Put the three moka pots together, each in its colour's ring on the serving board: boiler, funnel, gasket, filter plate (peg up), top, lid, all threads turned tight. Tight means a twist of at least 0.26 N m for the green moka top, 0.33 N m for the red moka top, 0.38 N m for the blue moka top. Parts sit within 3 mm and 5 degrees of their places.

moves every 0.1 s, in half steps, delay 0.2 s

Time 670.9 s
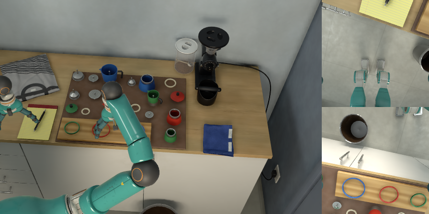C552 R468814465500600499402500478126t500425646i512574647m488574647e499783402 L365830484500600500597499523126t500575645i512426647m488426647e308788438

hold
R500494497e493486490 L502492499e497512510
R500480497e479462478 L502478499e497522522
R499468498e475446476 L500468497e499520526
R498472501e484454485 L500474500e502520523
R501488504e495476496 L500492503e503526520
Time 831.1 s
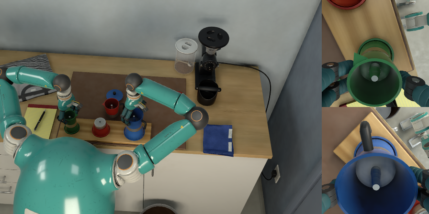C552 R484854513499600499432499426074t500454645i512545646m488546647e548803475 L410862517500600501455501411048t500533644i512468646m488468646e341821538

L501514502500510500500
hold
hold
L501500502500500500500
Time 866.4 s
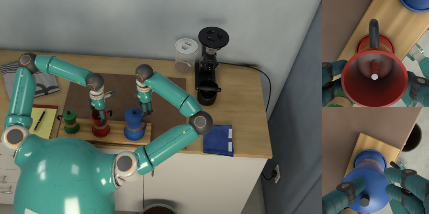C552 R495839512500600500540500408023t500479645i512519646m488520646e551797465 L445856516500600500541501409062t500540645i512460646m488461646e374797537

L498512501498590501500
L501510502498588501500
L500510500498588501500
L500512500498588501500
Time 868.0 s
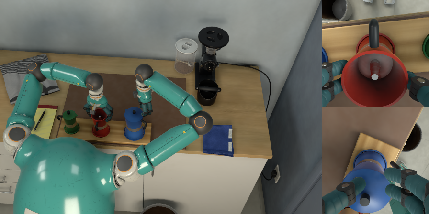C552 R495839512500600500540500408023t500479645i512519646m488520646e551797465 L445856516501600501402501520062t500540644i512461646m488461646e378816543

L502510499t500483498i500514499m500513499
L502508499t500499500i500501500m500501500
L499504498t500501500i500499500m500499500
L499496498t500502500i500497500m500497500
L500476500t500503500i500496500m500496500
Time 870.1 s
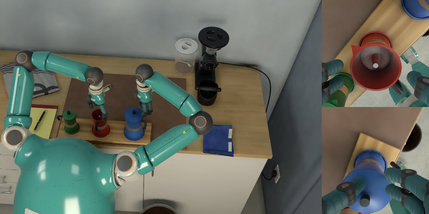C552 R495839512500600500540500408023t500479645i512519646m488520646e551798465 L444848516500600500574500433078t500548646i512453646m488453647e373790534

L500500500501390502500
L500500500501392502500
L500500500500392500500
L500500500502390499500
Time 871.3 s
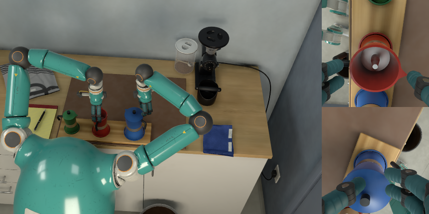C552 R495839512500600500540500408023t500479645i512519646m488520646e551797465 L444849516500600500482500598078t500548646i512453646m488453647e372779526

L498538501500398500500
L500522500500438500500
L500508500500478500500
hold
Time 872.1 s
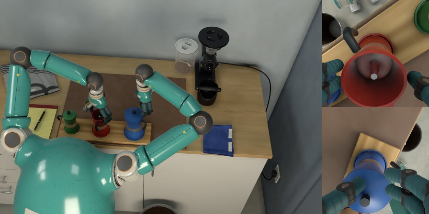C552 R495839512500600500540500408023t500479645i512519646m488520646e551797465 L445856516500600500423500563077t500548646i512454646m488454647e373778526

L502500499500504500500t500490500i500510500m500511500
L502502499500504500500t500490499i500507499m500506499
L500508500500506500500t500477495i500516497m500515497
L500512500500512500500t500467491i500524495m500523495
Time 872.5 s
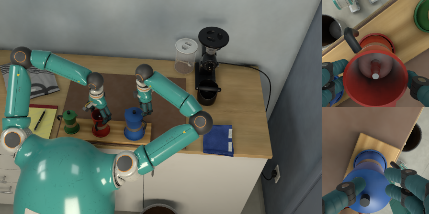C552 R495839512500600500540500408023t500479645i512519646m488520646e551797465 L445855516500600500424500565065t500542646i512460647m488461647e373779526

L500512500500540500500
L500510500500570500500t500466490i500526494m500525495
L500510500498584501500
L502512499498588501500
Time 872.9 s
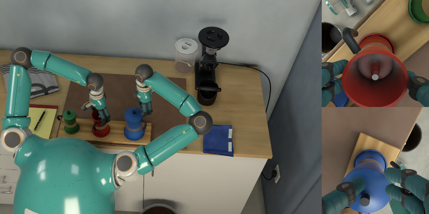C552 R495839512500600500540500408023t500479645i512519646m488520646e551797465 L445856516501600500447500585062t500540645i512461646m488461646e373781528

L502510499498590501500
L502510499498590501500
L500512497500590500500
L500512497500588500500
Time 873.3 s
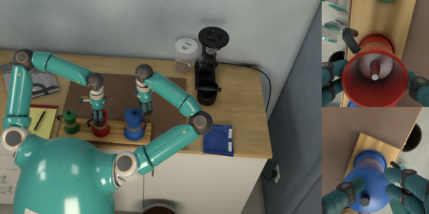C552 R495839512500600500540500408023t500479645i512519646m488520646e551797465 L445856516500600500510500599062t500540645i512461646m488461646e373788532

L499510498498588501500
L500510500498590501500
L500512497498590501500
L500512497498588501500
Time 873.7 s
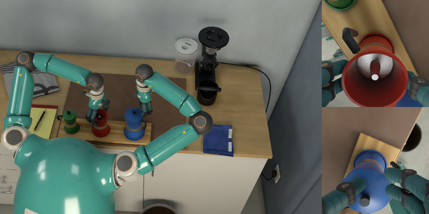C552 R495839512500600500540500408023t500479645i512519646m488520646e551797465 L445856516500600500563500577062t500540645i512461646m488461646e373792535

L499512498498588501500
L499510498498588501500
L499512498500590500500
L499512498498588501500
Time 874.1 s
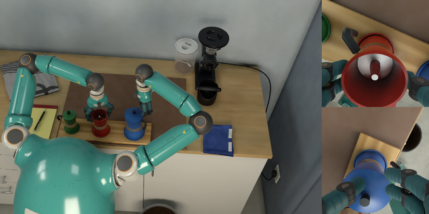C552 R495839512500600500540500408023t500479645i512519646m488520646e551797465 L445856516500600500599500514062t500540645i512461646m488461646e374799538

L499512498498588501500
L499512498498590501500
L499510498498590501500
L500512500498588501500
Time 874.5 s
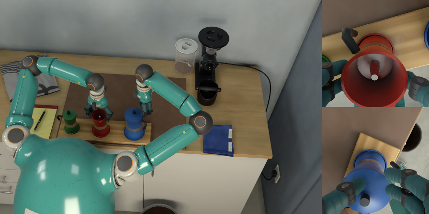C552 R495839512500600500540500408023t500479645i512519646m488520646e551797465 L445857516500600500586500450062t500539645i512461646m488461646e375805540

L500512500498588501500
L500510500497588500500
L500512500499584498500
L500512500500578500500
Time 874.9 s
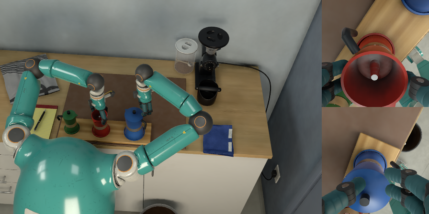C552 R495839512500600500540500408023t500479645i512519646m488520646e551797465 L445857516500600500545501411062t500539645i512461646m488461646e377809541

L500512500498574501500
L500512500498570501500
L500510500498568501500
L500512500498570501500
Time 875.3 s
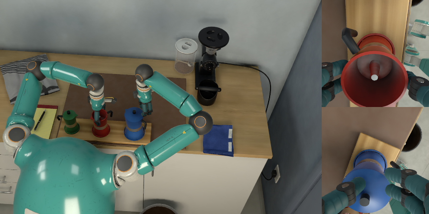C552 R495839512500600500540500408023t500479645i512519646m488520646e551797465 L445857516500600501482501402062t500539645i512461646m488461646e378814543

L500512500498570501500
L500510500498572501500
L502512499498560501500
L502512499498542501500
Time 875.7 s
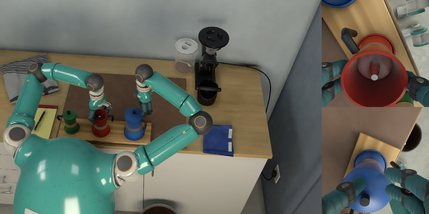C552 R495839512500600500540500408023t500479645i512519646m488520646e551797465 L445857516500600501441501419062t500539645i512461646m488461646e378817543

L500500500500488500500
hold
hold
hold
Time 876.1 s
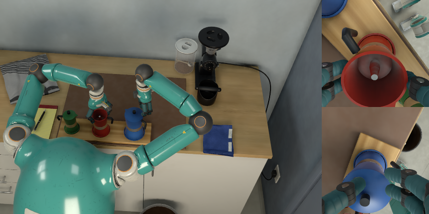C552 R495839512500600500540500408023t500479645i512519646m488520646e551798465 L445857516500600501433501426062t500540645i512461646m488461646e379818543

hold
L500502500500502500500
L500508500500504500500
L500512500500504500500
L500514500498506501500
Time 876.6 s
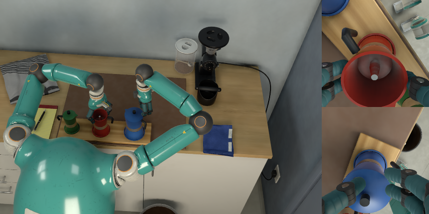C552 R495839512500600500540500408023t500479645i512519646m488520646e551797465 L445857516501600501432501427062t500539645i512461646m488461646e379818543

L500516500498510501500
L500518500498510501500
L500518500500510500500
L500516500498512501500
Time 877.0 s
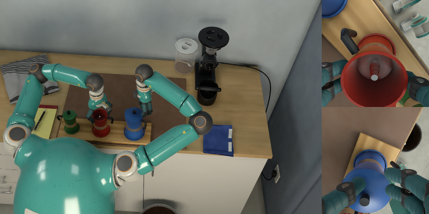C552 R495839512500600500540500408023t500479645i512519646m488520646e551797465 L445857516501600501429501429062t500539645i512461646m488461646e379819543

L500516500498512501500
hold
hold
L501500502500500500500
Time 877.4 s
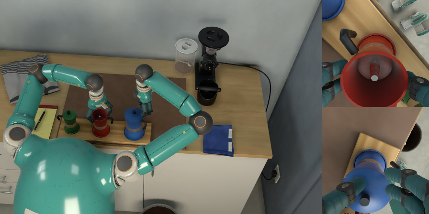C552 R495839512500600500540500408023t500479645i512519646m488520646e551797465 L445857516501600501426502433061t500539645i512461646m488461646e379819543

hold
hold
hold
L500500500500500500500
hold
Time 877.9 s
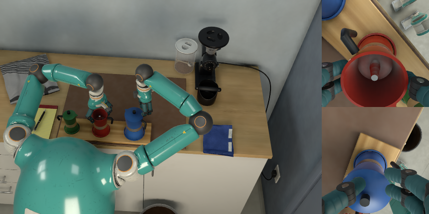C552 R495839512500600500540500408023t500479645i512519646m488520646e551797465 L445857516501600501426502432062t500539645i512461646m488461646e379819543

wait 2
R521508529 L500508500500504500500t500472493i500523496m500523496
R542514561 L502516499498508501500t500488498i500510499m500510499e497496500
R555522581 Lt500501500i500499500m500499500
R562528591 L500514500498504501500t500502500i500498500m500498500
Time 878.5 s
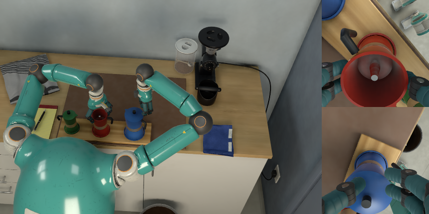C552 R496840515500600500540500408023t500479645i512519646m488520646e551798466 L445857516501600502426502433062t500539645i512461646m488461646e379819543

R565534591 L500510500t500503500i500496500m500497500
R564538590 L500498500t500503500i500496500m500496500
R562542588e482518540 L498468501500498500500t500506500i500494500m500495500e494460492
R560548588e478518544 L495440506500492500500e485424486
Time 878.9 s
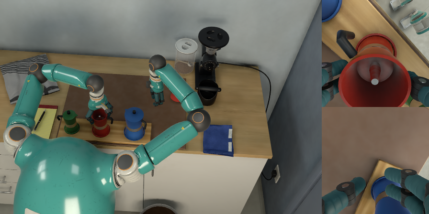C552 R511847536499600499540500408023t500479645i512519646m488520646e549804475 L445859516500600501424501435067t500542645i512459646m488458646e378818543

R558550586 L477444529500472500500e458436486
R558556586 L459462552500452500500t500501500e433450487
R554560584500500497500 L449486565498440501500t500500501e428474490
R554560580 L447504569497436500500e431496494
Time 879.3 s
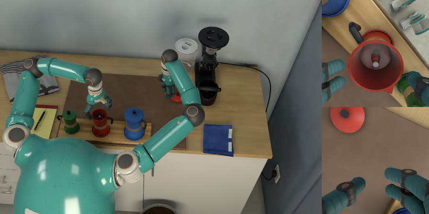C552 R523856553499600499540500408023t500479645i512519646m488520646e545808483 L443849519500600501431501428076t500547645i512454646m488454646e374807541

R548554569 L447526569499438498500e435512496
R535542554 L445540567500438500500e436516495
R518524531 L447554566500438500500
L449560565500440500500
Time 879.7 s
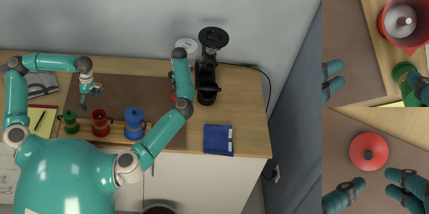C552 R534869570499600499540499408023t500479645i512519646m488520646e534816496 L431850534501600500471500404077t500548646i512454646m488454646e358805539

L454556556500448503500
R502500499 L465542543501460502500
L482524526500478500500
hold
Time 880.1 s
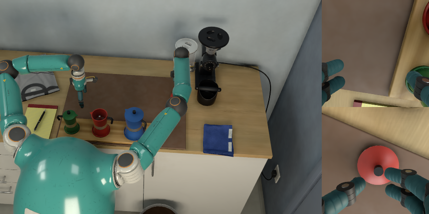C552 R536872574500600499540500408023t500479645i512519646m488520646e530818500 L419862547500600499515499401077t500547646i512454646m488454646e346811538

hold
hold
hold
R500520500
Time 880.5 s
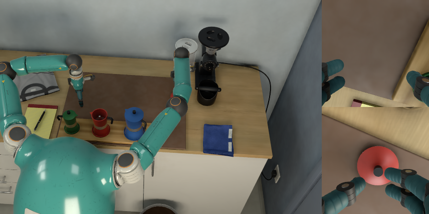C552 R537872574500600500540500408023t500479645i512519646m488520646e530818500 L417865551500600499525499403077t500547646i512454646m488454646e344812538

R500536497
R503536498502500499500
R502526499
R500522500
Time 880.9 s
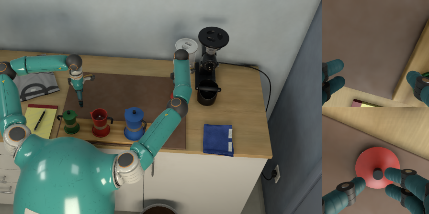C552 R537876574500600499540500408023t500479645i512519646m488520646e531820499 L417865551500600499525499403077t500547646i512454646m488454646e344812538

R498516501
hold
R500502500
hold
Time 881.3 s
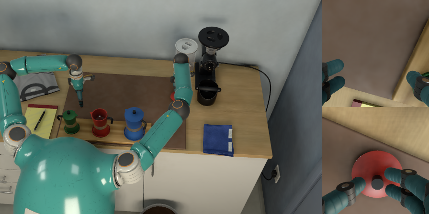C552 R537881574500600500540500408023t500479645i512519646m488520646e533822499 L417865551500600499525499403077t500547646i512454646m488454646e344812538

hold
Rt500504500i500496500m500496500
R500500500500502500500
Rt500504500i500496500m500496500
Rt500504500i500496500m500496500
Rt500504500i500496500m500496500
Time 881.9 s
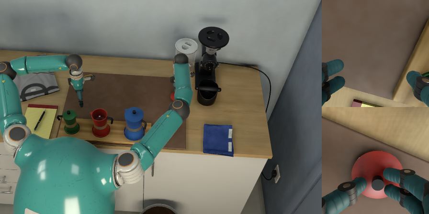C552 R537881574500600500539500408017t500482645i512516646m488517646e533822499 L417865551500600499525499403077t500547646i512454646m488454646e344812538

Rt500504500i500496500m500496500
Rt500504500i500496500m500496500
Rt500504500i500496500m500496500
Rt500499500i500495500m500496500
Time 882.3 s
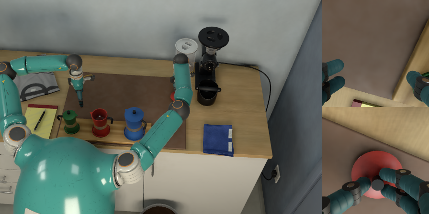C552 R537881574500600500539500408010t500486645i512513646m488513646e533822499 L417865551500600499525499403077t500547646i512454646m488454646e344812538

Rt500502499i500499499m500499499
Rt500505497i500497498m500497498
Rt500507498m500498499
Rt500506498
R499494498i500497499m500497499
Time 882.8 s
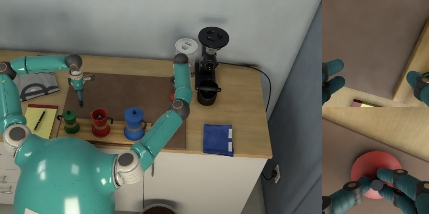C552 R537881574500600500539500408005t500488645i512510646m488511646e533822499 L417865551500600499525499403077t500547646i512454646m488454646e344812538

R487468492i500496499
R473438483500498500500
R446428467 L499500498
R421434454
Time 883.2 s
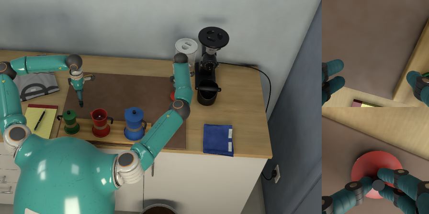C552 R535876573500600500539500408005t500489645i512511646m488511646e534818497 L417865551500600499525499403077t500547646i512454646m488454646e344812538

R411440446500500503500
R410444445
R407446444
R407446444
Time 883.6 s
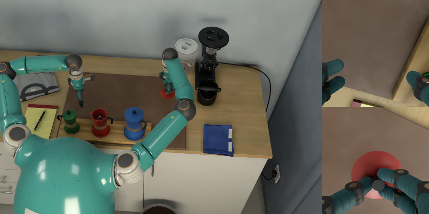C552 R521863564500600501540501408005t500489645i512511646m488511646e539812491 L417865550500600499525499403077t500547646i512454646m488454646e344812538

R407446444
R408448446e484464499
R405448445e480462500
R405448445e474462505
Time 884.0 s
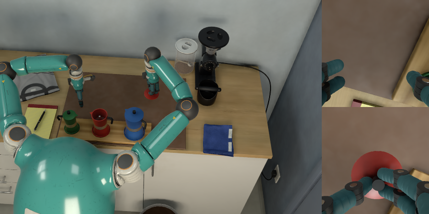C552 R498850550500600501540501408005t500489645i512511646m488511646e538803487 L417865550500600499525499403077t500547646i512454646m488454646e344812538

R404452444
R403458442
R402468441
R399472440
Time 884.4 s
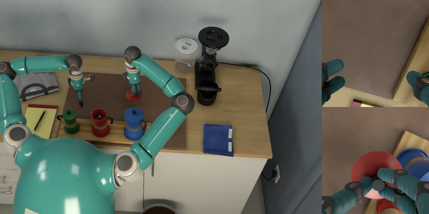C552 R477839537500600501540500408005t500489645i512511646m488511646e531795489 L417865550500600499525499403077t500547646i512454646m488454646e344812538

R396478440
R399486440
R415492448e449472512
R432494458e458474506
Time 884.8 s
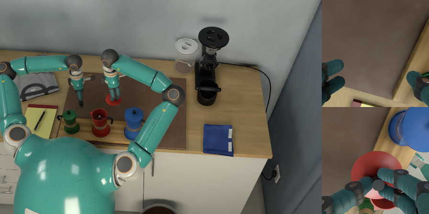C552 R455833523500600500540500408005t500489645i512511646m488511646e520788493 L417865550500600499525499403077t500547646i512454646m488454646e344812538

R463496477
R488500494
hold
R501500502500500503500
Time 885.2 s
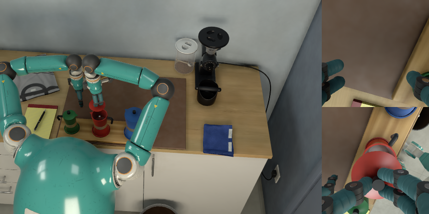C552 R443832516501600500540500408005t500489645i512511646m488511646e514785494 L417865550500600499525499403077t500547646i512454646m488454646e344812538

hold
R502504499500500500500
R503526498498500497500
R506548498498500494500
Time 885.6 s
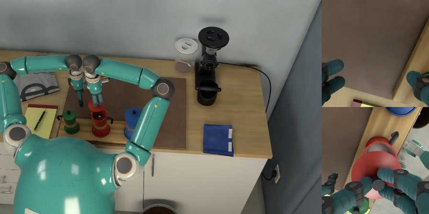C552 R443832516499600500540500408005t500489645i512511646m488511646e514785494 L417865550500600499525499403077t500547646i512454646m488454646e344812538

R504552499
R503546498499500498500
R503538498499500498500
R500530500
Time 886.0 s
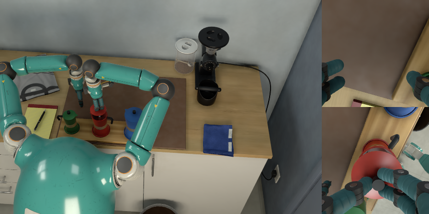C552 R444842516502600499540498408005t500489645i512511646m488511646e515789497 L417865550500600499525499403077t500547646i512454646m488454646e344812538

R500522500
R500516500
R500508500
hold
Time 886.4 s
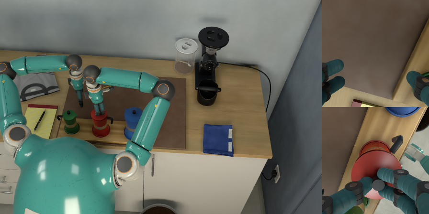C552 R444847515503600499540498408005t500489645i512511646m488511646e515791498 L417865550500600499525499403077t500547646i512454646m488454646e344812538

hold
R500500500499502498500t500502499i500497499m500499499 L500472500500498500500t500499500i500501500
Rt500499500i500499500m500499500 L500442500503498500500
R500500500500502500500t500498500i500502500m500502500 L500420500503498500500
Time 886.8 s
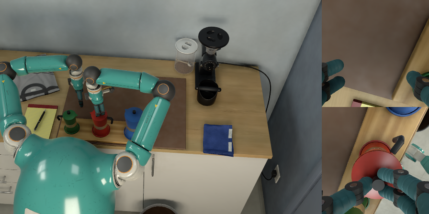C552 R444849515503600499539498408005t500489645i512511646m488511646e515791498 L417864550500600499525499403077t500547646i512454646m488454646e344811538

Rt500497500i500503500m500503500 L500412500e513458491
Rt500497500i500505500m500505500 L502424499500498500500e510462490
R500498500t500492500i500509500m500509500 L502444499
R500488500t500485500i500516500m500516500 L500468500
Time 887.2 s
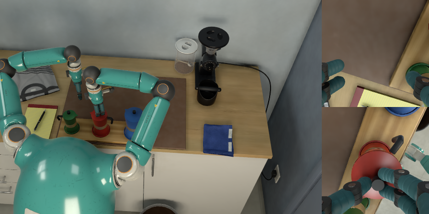C552 R444849515503600498538497408008t500487645i512512647m488512646e515791498 L417849551500600500526500403076t500547646i512454646m488454646e346805536

R500474500500498500500t500478500i500522500m500522500
R501456502500486500500t500474500i500526500m500526500
R502442503500472500500
R504438505498452501500e497486492
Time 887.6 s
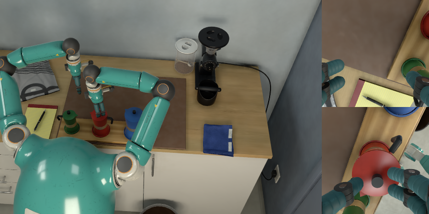C552 R444846515503600498539497408036t500473645i512526647m488526646e515790498 L417841550500600500527500404076t500547646i512454646m488454646e347802535

R506440508498436501500e496490495
R505442511501430502500
R505444511501428502500
R507446510498426501500e494484492
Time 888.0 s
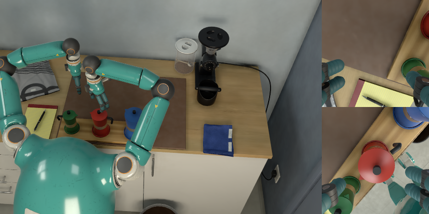C552 R445833517502600499568497426073t500454645i512545647m488545646e514788496 L417841550500600500527500404076t500547646i512454646m488454646e347802536

R506448508498428501500e492478489
R505454506501438502500e494476485
R503466508501450502500e495482489
R502480506500470500500e496490495
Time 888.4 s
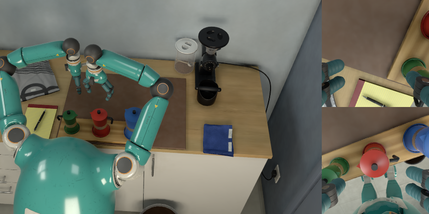C552 R446820519501600499596499473074t500454645i512545647m488545646e513785495 L417841550500600500527500404076t500547646i512454646m488454646e347802536

Re497498500
hold
hold
hold
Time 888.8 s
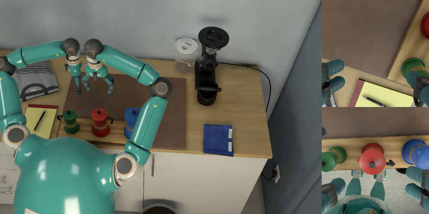C552 R447816520500600500600500497074t500454645i512545647m488545646e512783494 L417841550500600500527500404076t500547646i512454646m488454646e347802536

hold
hold
hold
hold
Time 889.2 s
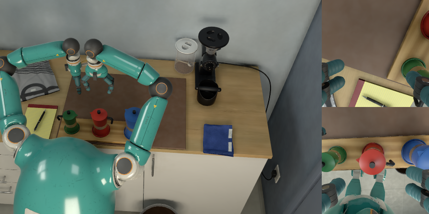C552 R447815520500600500600500497074t500454645i512545647m488545646e512783494 L417841550500600500527500404076t500547646i512454646m488454646e347802536

hold
hold
hold
hold
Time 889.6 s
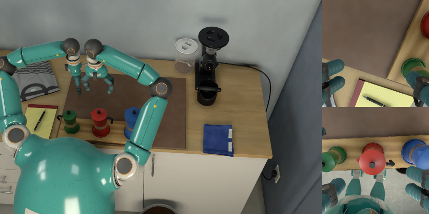C552 R447816520500600500600500497074t500454645i512545647m488545646e512783494 L417841550500600500527500404076t500547646i512454646m488454646e347802536

hold
